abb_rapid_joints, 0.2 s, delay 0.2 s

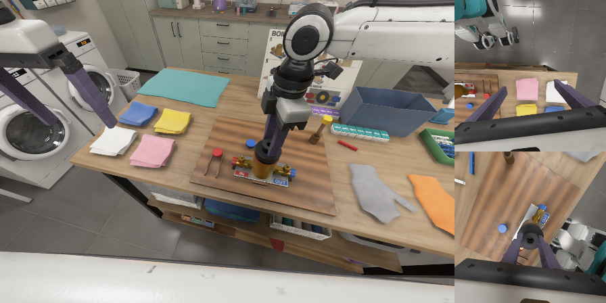R joints 107 29 -100 102 104 -86 -29, 436 -97 151, 0 0 -100, -98 -18 0, 41. L joints -21 123 36 108 122 -90 34, 387 341 261, 0 0 -100, 0 100 0, 128. Torso joints 365. Camera 145 4 487, 61 4 -79, 6 -100 0
T_ROB_R: MoveAbsJ [106.8,28.8,-99.7,101.7,103.9,-85.7,-29.1], vmax, fine, tool0;
T_ROB_R: g_MoveTo 40.8;
T_ROB_L: MoveAbsJ [-21.0,122.7,35.5,108.3,122.0,-89.9,34.2], vmax, fine, tool0;
T_ROB_L: g_MoveTo 128.0;
Set_torso [365.3];

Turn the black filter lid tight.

T_ROB_R: MoveAbsJ [109.4,28.0,-103.4,101.3,106.0,-83.1,17.8], vmax, fine, tool0;
T_ROB_R: g_MoveTo 28.8;
T_ROB_L: MoveAbsJ [-21.1,122.6,35.4,108.3,121.8,-89.7,34.2], vmax, fine, tool0;
Set_torso [366.5];
